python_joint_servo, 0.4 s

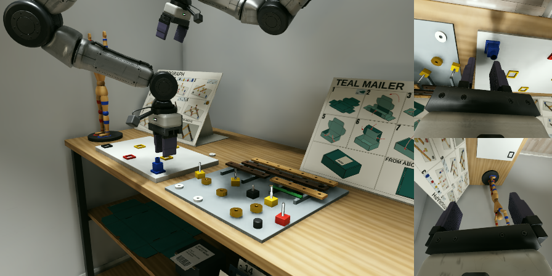R joints 54 -17 -57 73 39 -90 10, 494 237 396, 15 35 -93, -85 53 6, 94. L joints 13 54 -87 120 16 -68 27, 146 235 84, 0 1 -100, 82 57 1, 32. Torso joints 542. Camera -702 146 336, 97 -3 -25, -3 -100 -1
right.servo_j([0.934, -0.289, -1.002, 1.270, 0.682, -1.577, 0.181])
right.gripper.move(0.094)
left.servo_j([0.225, 0.937, -1.526, 2.090, 0.280, -1.179, 0.466])
left.gripper.move(0.032)
torso.move(0.542)

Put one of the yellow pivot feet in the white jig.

right.servo_j([0.935, -0.290, -1.002, 1.267, 0.682, -1.576, 0.181])
left.servo_j([0.234, 0.741, -1.591, 2.051, 0.229, -1.319, 0.350])
